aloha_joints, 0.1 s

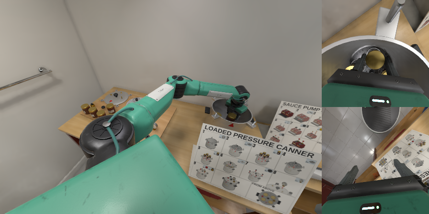R joints 106 44 -82 129 -68 97 -92, 398 -149 1146, 0 0 -100, 0 100 0, 110. L joints 82 31 -92 64 -101 66 28, 807 241 912, 30 -5 -95, -14 -99 1, 56. Torso joints 653. Base. Head 57 41. Camera 103 71 1452, 40 63 -66, 84 -54 0
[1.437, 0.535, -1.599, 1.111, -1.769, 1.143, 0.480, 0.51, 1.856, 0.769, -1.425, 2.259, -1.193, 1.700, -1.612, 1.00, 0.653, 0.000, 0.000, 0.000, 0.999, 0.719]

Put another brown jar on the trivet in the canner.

[1.432, 0.533, -1.601, 1.108, -1.772, 1.137, 0.480, 0.42, 1.856, 0.769, -1.425, 2.260, -1.193, 1.700, -1.612, 1.00, 0.653, 0.000, 0.000, 0.000, 0.997, 0.720]
